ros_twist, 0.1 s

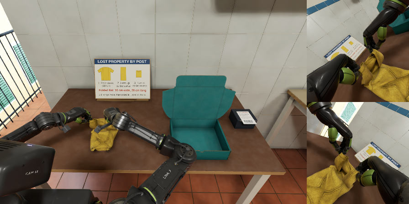R 559 -53 933, 36 23 -90, 76 48 43, 0, tips 13 51 120, 22 57 126, 3 56 125, -13 50 122, -28 53 109. L 558 63 934, 36 -23 -91, -75 50 -42, 0, tips 14 -50 120, 20 -58 125, 4 -53 123, -13 -52 122, -28 -53 109. Base. Camera -119 -307 1572, 80 1 -60, 1 -100 -1

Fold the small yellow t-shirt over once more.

right_twist: {linear: {x: -0.077, y: 0.006, z: -0.044}, angular: {x: 0.19, y: -0.23, z: -0.17}}
right_gripper: {position: 0.000}
right_thumb: {thumb_x: 0.000, thumb_y: 0.000, thumb_z: 0.000}
right_index: {index_x: 0.000, index_y: 0.000, index_z: 0.000}
right_middle: {middle_x: 0.000, middle_y: 0.000, middle_z: 0.000}
right_ring: {ring_x: 0.000, ring_y: 0.000, ring_z: 0.000}
right_little: {little_x: 0.000, little_y: 0.000, little_z: 0.000}
left_twist: {linear: {x: -0.060, y: 0.006, z: -0.047}, angular: {x: -0.15, y: -0.18, z: 0.16}}
left_gripper: {position: 0.000}
left_thumb: {thumb_x: 0.000, thumb_y: 0.000, thumb_z: 0.000}
left_index: {index_x: 0.000, index_y: 0.000, index_z: 0.000}
left_middle: {middle_x: 0.000, middle_y: 0.000, middle_z: 0.000}
left_ring: {ring_x: 0.000, ring_y: 0.000, ring_z: 0.000}
left_little: {little_x: 0.000, little_y: 0.000, little_z: 0.000}
cmd_vel: {linear: {x: 0.000, y: 0.000}, angular: {z: 0.00}}
